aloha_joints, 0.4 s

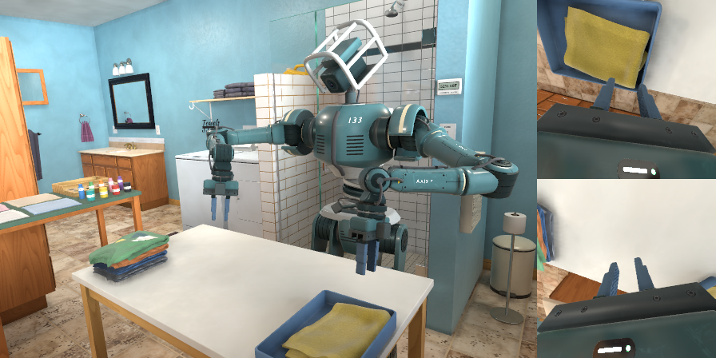R joints 86 62 -92 114 78 -80 13, 447 -264 1029, 18 1 -98, -64 76 -11, 28. L joints 60 55 -66 109 64 -87 135, 473 256 991, 21 0 -98, -97 9 -21, 40. Torso joints 493. Base. Camera 1231 593 1382, -76 -62 -20, -62 78 -5
[1.044, 0.956, -1.148, 1.899, 1.125, -1.510, 2.351, 0.37, 1.497, 1.077, -1.599, 1.997, 1.362, -1.389, 0.235, 0.26, 0.493, 0.000, 0.000, 0.000]

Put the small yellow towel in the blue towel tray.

[1.057, 0.980, -1.143, 2.000, 1.153, -1.565, 2.329, 0.58, 1.504, 1.115, -1.585, 2.073, 1.370, -1.413, 0.311, 0.51, 0.493, 0.000, 0.000, 0.000]
